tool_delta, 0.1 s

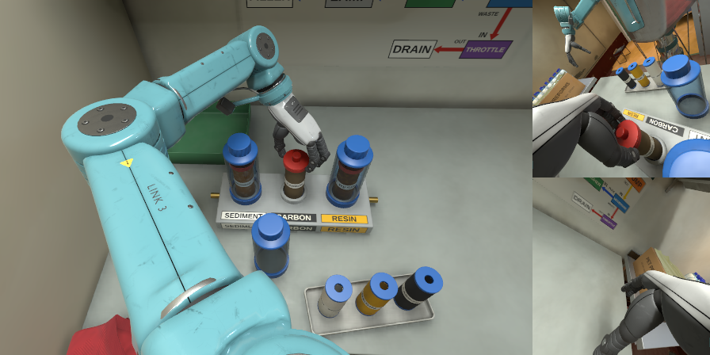R 513 413 138, 0 100 0, 53 0 85, 96, tips 15 -12 123, 21 106 124, 4 106 125. L 49 501 400, 0 100 0, -85 0 53, 47, tips 15 -15 124, 21 -78 126, 4 -77 125. Base. Camera 671, -2 82 58, 100 2 0

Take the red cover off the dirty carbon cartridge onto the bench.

L500500497500500500484t502474494i500517496m500508498 B500500500
